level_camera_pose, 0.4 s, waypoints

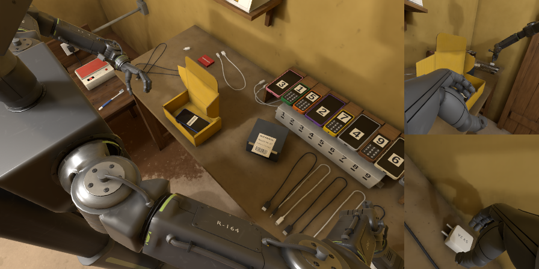R 396 764 65, 6 100 -5, 78 -8 -61, 49, tips 13 8 104, 17 70 105, 3 71 105, -11 71 102, -23 73 91. L -302 668 638, 10 57 -82, -98 17 0, 46, tips 13 -10 104, 18 -68 105, 3 -69 105, -11 -69 102, -23 -71 92. Base. Camera 1668, -7 84 54, 100 9 0
R599691266506600495578492439049t500500500i500500500m500500500r500500500l500500500 L425667410510557418402517500046t500500500i500500500m500500500r500500500l500500500 B500500500

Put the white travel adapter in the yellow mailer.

R602696265508599493574489434049 L425667409510557418402517500046r500499500
